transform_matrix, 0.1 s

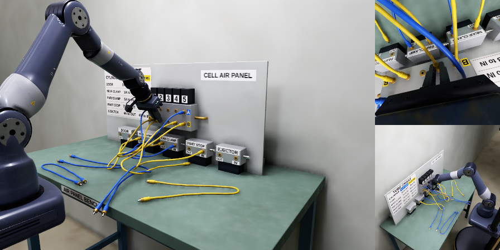R 698 104 177, 59 2 -81, -4 100 0, 12. Base. Camera -147 -756 390, 76 62 -20, 63 -77 -1
matrix: -0.806 -0.036 0.591 0.698 -0.029 0.999 0.021 0.104 -0.592 0.000 -0.806 0.177; gripper: 0.012
base: 0.000 0.000 0.000

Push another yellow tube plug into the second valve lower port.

matrix: -0.807 -0.035 0.590 0.698 -0.028 0.999 0.021 0.104 -0.590 0.000 -0.807 0.177; gripper: 0.028
